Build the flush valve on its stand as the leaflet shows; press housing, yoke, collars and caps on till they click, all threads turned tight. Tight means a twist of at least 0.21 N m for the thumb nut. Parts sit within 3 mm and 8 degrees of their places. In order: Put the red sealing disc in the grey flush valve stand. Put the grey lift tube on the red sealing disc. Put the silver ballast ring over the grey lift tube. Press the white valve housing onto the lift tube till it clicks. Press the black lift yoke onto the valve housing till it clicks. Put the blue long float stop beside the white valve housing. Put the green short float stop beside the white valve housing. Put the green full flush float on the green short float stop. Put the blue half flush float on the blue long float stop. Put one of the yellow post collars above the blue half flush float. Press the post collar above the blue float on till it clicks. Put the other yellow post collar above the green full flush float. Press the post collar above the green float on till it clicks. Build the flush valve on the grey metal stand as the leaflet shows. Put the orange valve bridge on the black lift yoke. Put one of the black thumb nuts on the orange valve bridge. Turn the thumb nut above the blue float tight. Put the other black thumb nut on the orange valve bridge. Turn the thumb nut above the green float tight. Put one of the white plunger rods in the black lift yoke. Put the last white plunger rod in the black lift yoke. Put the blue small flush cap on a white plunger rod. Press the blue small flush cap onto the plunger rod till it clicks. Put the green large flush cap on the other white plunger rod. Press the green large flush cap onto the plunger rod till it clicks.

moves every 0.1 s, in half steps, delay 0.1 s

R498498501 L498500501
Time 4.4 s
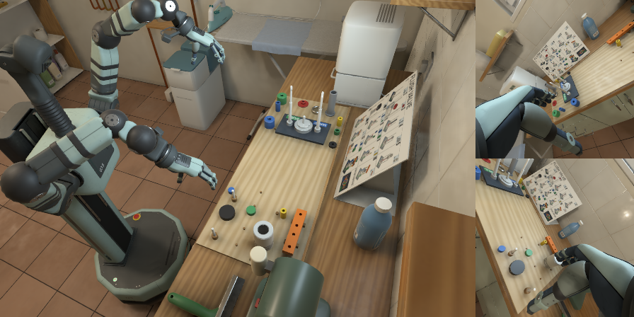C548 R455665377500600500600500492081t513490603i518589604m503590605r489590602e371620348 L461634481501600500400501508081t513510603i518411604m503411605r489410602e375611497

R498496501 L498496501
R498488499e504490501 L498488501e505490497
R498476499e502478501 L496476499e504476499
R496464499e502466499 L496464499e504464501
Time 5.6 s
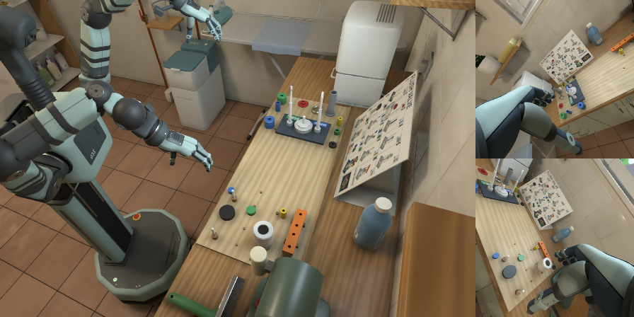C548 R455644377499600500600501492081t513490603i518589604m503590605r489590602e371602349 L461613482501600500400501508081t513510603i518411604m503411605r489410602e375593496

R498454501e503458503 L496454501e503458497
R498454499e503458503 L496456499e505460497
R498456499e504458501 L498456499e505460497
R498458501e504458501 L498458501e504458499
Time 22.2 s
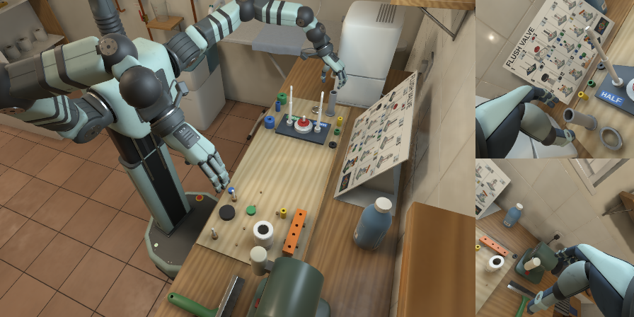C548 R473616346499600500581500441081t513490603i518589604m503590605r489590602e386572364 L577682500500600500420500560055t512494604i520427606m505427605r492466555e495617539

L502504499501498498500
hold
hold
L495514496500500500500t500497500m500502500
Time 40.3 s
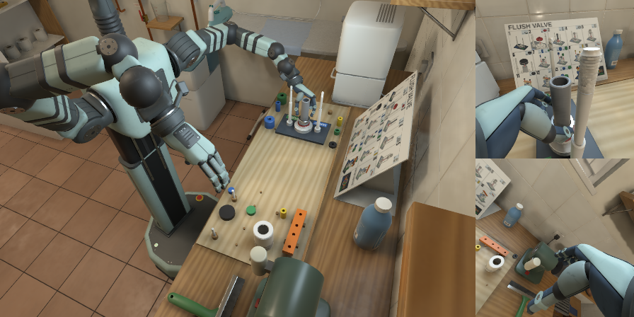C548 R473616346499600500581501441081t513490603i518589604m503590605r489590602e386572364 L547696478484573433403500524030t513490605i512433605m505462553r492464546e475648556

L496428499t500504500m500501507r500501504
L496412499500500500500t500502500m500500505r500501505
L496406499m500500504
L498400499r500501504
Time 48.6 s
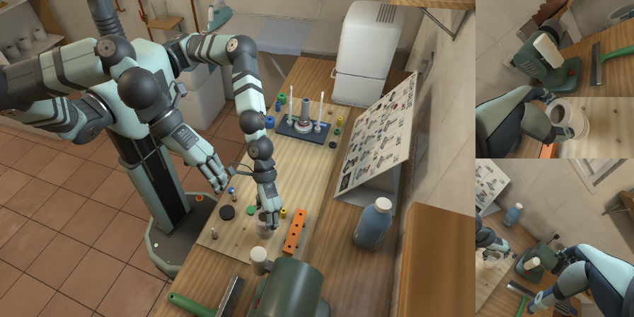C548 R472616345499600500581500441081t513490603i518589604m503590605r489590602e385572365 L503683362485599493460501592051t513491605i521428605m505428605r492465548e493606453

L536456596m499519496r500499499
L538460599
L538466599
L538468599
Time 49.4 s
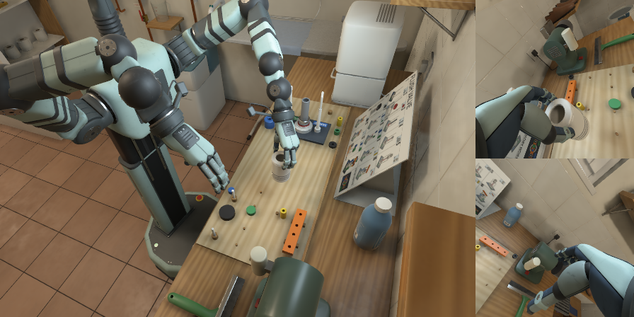C548 R473616345499600500581501441081t513490603i518589604m503590605r489590602e385572365 L518670401484598492460501592050t514491605i520428605m504428605r492465547e501595488

L538474599
L538474599
L537474601
L537474601e485512579
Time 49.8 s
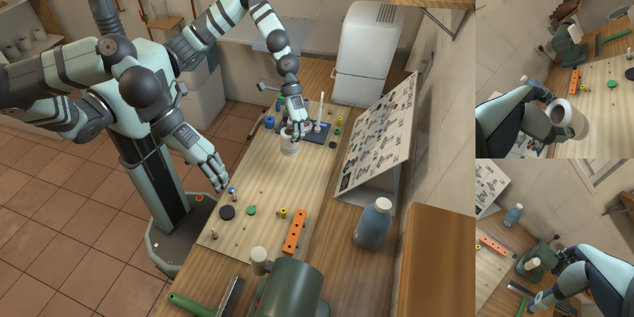C548 R473616345499600500581501441081t513490603i518589604m503590605r489590602e385572365 L527664425484598492460501592050t514491605i520428605m504428605r492465547e499594513

L538474599502500501500e485516573
L538476599
L538476599t502464490r500499499
L537476601
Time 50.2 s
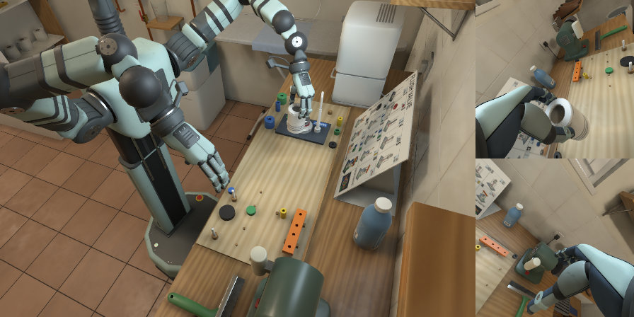C548 R473616346499600500581501441081t513490603i518589604m503590605r489590602e385572364 L534660443484598493460500592050t514491605i520428605m504428605r492464547e496596525

L537476601
L538478599
L535482594
L531490584
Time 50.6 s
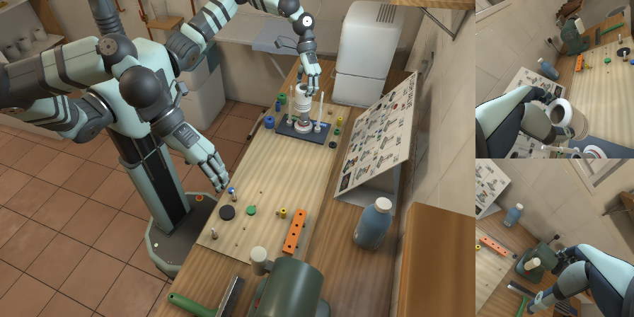C548 R473616346499600500581500441081t513490603i518589604m503590605r489590602e386572364 L542656464484598493460500592050t513491605i520428605m504428605r492464547e491600536

L523504563
L513514541
L505512520
hold
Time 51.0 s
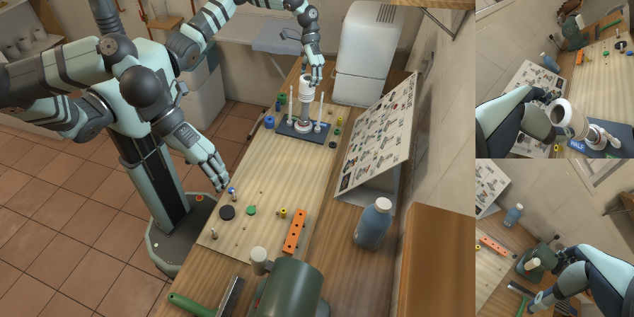C548 R473616346499600500581500441081t513490603i518589604m503590605r489590602e386572364 L547658477484598493460500592050t513491605i520428605m504428605r492464547e489602540

hold
L496496499
Lt501464490
L494500498e504510499
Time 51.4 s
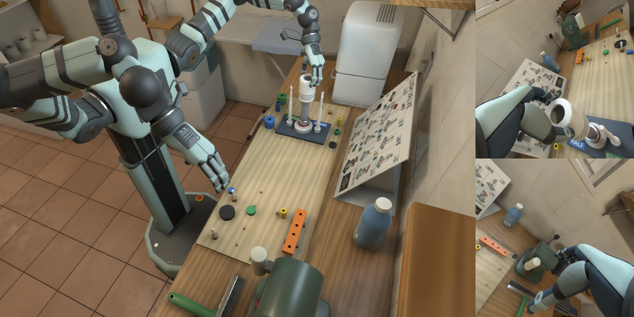C548 R473616346499600500581501441081t513490603i518589604m503590605r489590602e386572364 L547658477484598493460500592050t513491605i520428605m504428605r492464547e489602540

L494504498501500498500e505516504
L494514500e507520504
L496524501
L496536501
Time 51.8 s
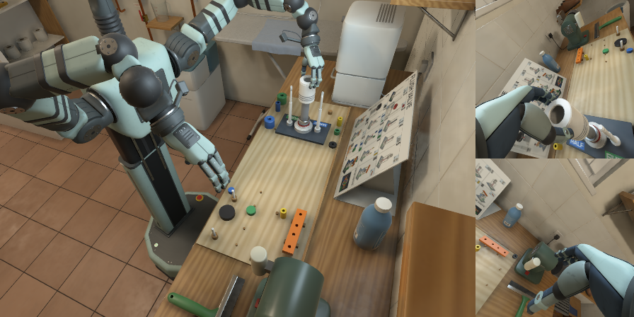C548 R473616346499600500581500441081t513490603i518589604m503590605r489590602e386572364 L547661477485599494460500592050t512491604i520428605m504428605r492464547e490606541

L496540499
L496550499
L496554499
L496552501
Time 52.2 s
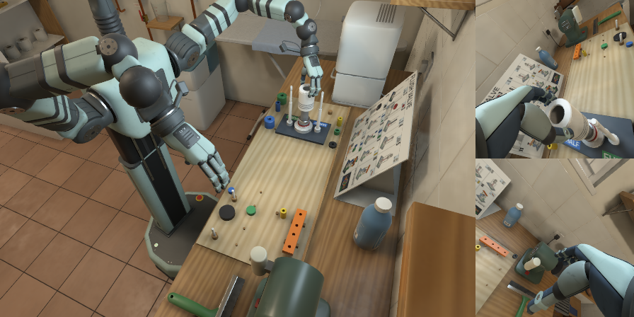C548 R473616346499600500581500441081t513490603i518589604m503590605r489590602e386572364 L546670477485599494460500592050t512491604i520428605m504428605r492464547e490609542

L498542501
L496532501
L496524501
L496516501
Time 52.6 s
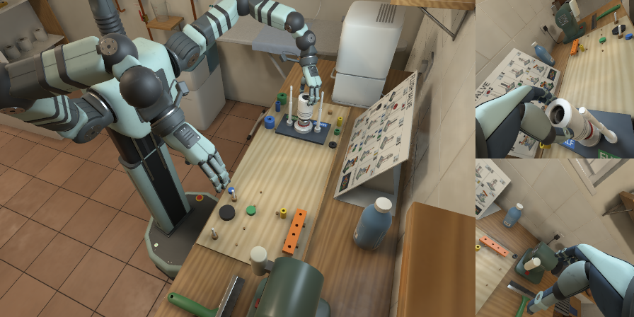C548 R473616346499600500581501441081t513490603i518589604m503590605r489590602e386572364 L546680477485599494460500592050t512491604i520428605m504428605r492464547e492613542

L496508499t504464490
L496506499
L496508499
hold
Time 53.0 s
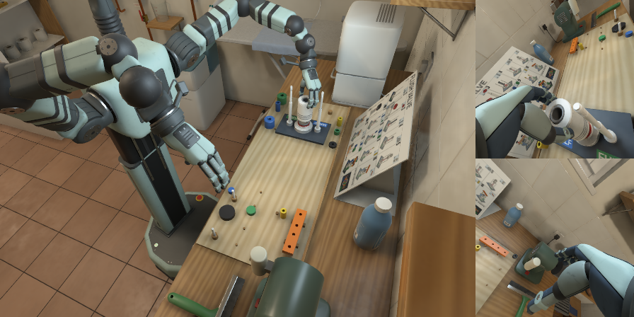C548 R473616346499600500581500441081t513490603i518589604m503590605r489590602e386572364 L546682477485599494460500592050t512491605i520428605m504428605r492464547e492614542

L498500501
hold
hold
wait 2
L494496498
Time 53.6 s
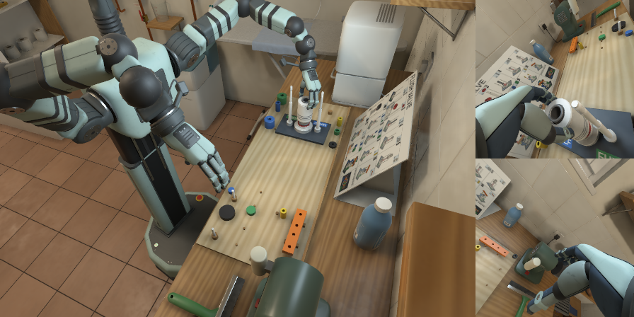C548 R473616346499600500581500441081t513490603i518589604m503590605r489590602e386572364 L546682477485599494460500592050t512491605i520428605m504428605r492464547e492614542

L492496498
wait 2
L496498499
hold
L496502499t505458486i498524496m500522495
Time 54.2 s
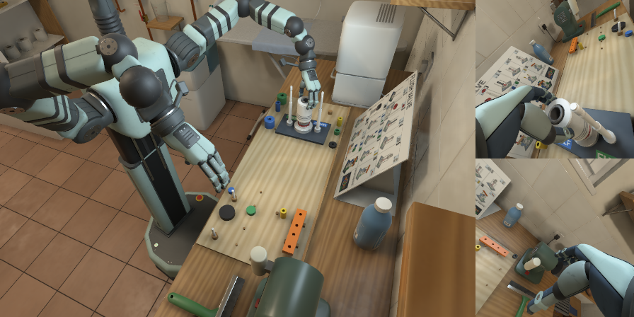C548 R473616346499600500581500441081t513490603i518589604m503590605r489590602e386572364 L546682476485599494460500592050t512491605i520428605m504428605r492464547e492614542

L496516499t505456484i497525495m500523494
L496526501
L498528501
L498524501498500499500
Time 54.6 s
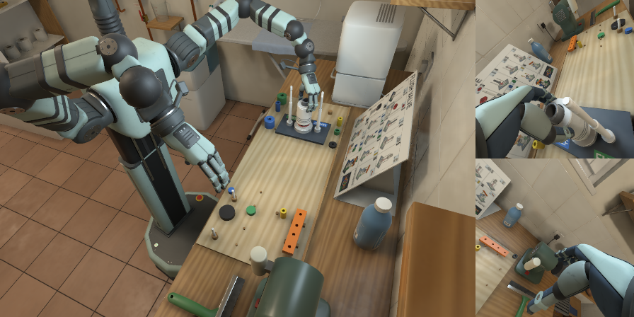C548 R473616346499600500581500441081t513490603i518589604m503590605r489590602e386572364 L546686476485599494460500592050t513491605i519428605m504428605r492464547e492615542

L496520499
L496516501
L496512501
L496510499
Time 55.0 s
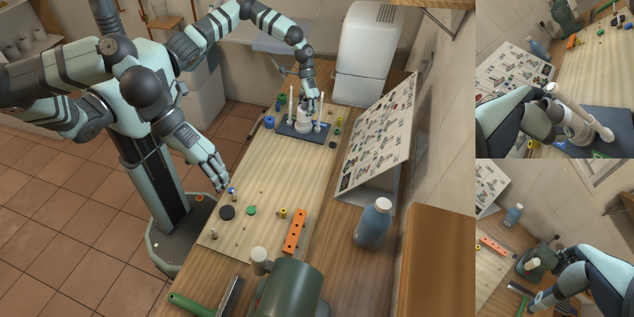C548 R473616346499600500581500441081t513490603i518589604m503590605r489590602e386572364 L546691476485599493460500592050t513491605i519428605m504428605r492464547e493616541

L496512499
L496516501
L498520501
L498524501
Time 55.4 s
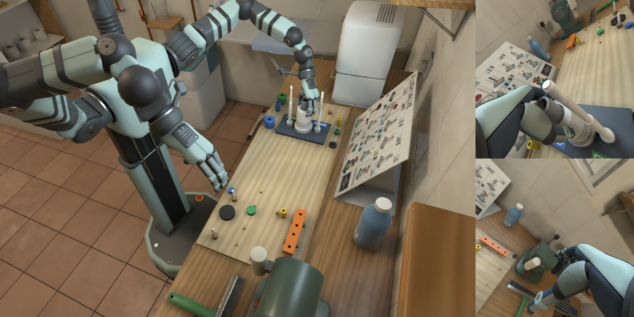C548 R472616346500600500581500441081t513490603i518589604m503590605r489590602e386572364 L546691476486599492460501592050t514492604i519429605m504429605r492464547e494616541

L495528503
L496530505
hold
hold
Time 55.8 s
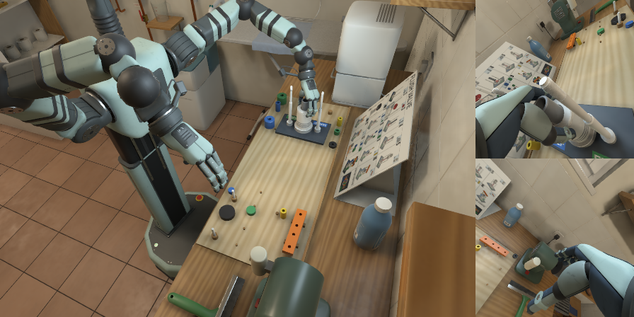C548 R472616346500600500581500441081t513490603i518589604m503590605r489590602e386572364 L546692476486599492460502592050t515493604i519431605m504431604r492464547e494616540

hold
hold
L494518505
L494508505
L494496505
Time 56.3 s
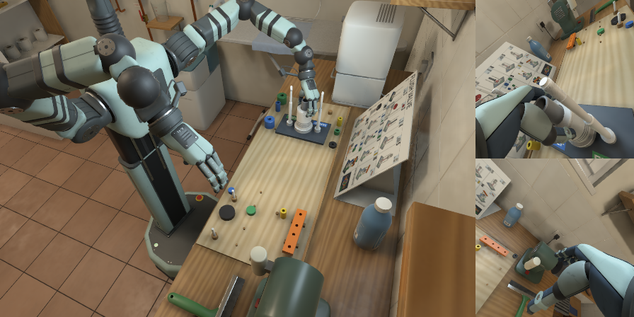C548 R472616346500600500581500441081t513490603i518589604m503590605r489590602e386572364 L546692476486599492460502592050t515493604i519431605m504431604r492464547e494617540

L495486503
L495486503
hold
hold
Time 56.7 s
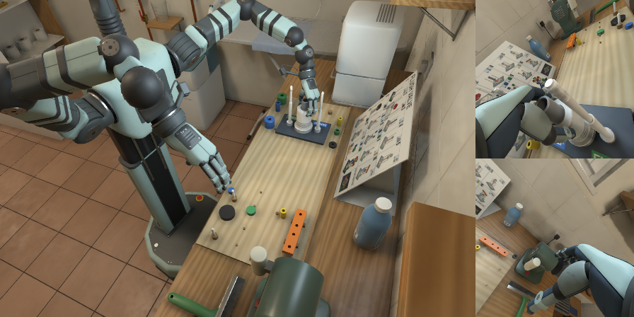C548 R473616345499600500581501441081t513490603i518589604m503590605r489590602e386572365 L546691476485599493460501592050t514492604i519430605m504430605r492464547e493617541

hold
Lt502465491i500518498m501517496
Lt500487499i500506500m500506499
L496486499t500501500i499500500m500500501
L496484499i499500500m499500500
L496474501t500501500i499500500m500500499
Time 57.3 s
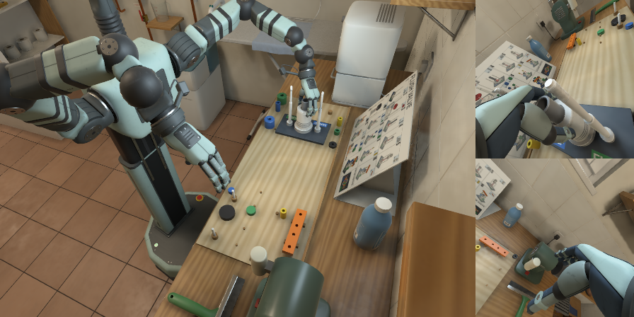C548 R473616346499600500581501441081t513490603i518589604m503590605r489590602e385572364 L546691476485599492460501592052t514493605i519428605m504428605r492464547e493617542

L496464501i500499500m500500499
L496454501t500502500i500497500m500497500
L498444501t500505499i500494500m501493500r500501502
L496428501t499508499i501491500m501491500r500502505e494478498
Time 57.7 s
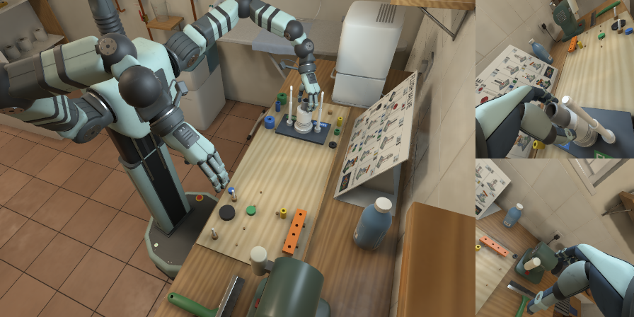C548 R473616346499600500581500441081t513490603i518589604m503590605r489590602e385572364 L546684476485599493460501592055t514494605i519427605m504427605r492464547e492614542

L492412498502502501500t499509500i501490500m501489500r500502506e492474500
L474408490502504499500t499509500i501492500m501489500r500502506e493486502
L452416478501508496500i500495500r500501504e494500507
L433444459501510496500i500497500r500500503e498512508
